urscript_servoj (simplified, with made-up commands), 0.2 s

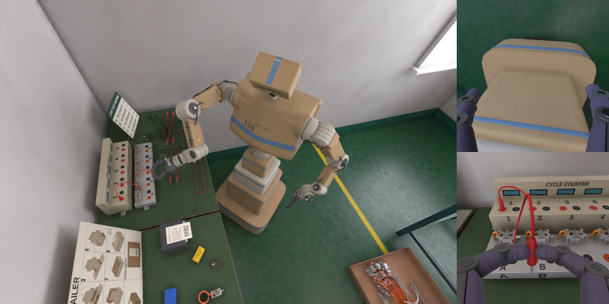R joints 107 4 -142 87 -80 -38 -44, 579 -353 935, 70 -59 -39, -66 -75 -5, 4, tips 0 -11 129, 0 10 130. L joints -32 28 -8 84 -44 -37 -123, 26 315 501, -13 -23 -96, 99 7 -15, 126, tips 0 75 146, 0 -74 147. Torso joints 448. Base. Camera 838 290 1890, -51 -33 -80, -57 82 2
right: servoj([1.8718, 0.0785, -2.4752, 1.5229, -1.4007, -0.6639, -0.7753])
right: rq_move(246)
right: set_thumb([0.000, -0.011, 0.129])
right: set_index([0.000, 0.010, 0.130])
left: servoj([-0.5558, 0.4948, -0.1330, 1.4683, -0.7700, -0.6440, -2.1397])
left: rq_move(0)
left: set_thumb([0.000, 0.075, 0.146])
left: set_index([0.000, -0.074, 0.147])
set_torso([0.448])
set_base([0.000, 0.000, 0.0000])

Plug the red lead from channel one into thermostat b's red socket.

right: servoj([1.7698, 0.0224, -2.5709, 1.3743, -1.4129, -0.7761, -0.7441])
right: rq_move(255)
right: set_thumb([0.000, 0.003, 0.120])
right: set_index([0.000, -0.012, 0.115])
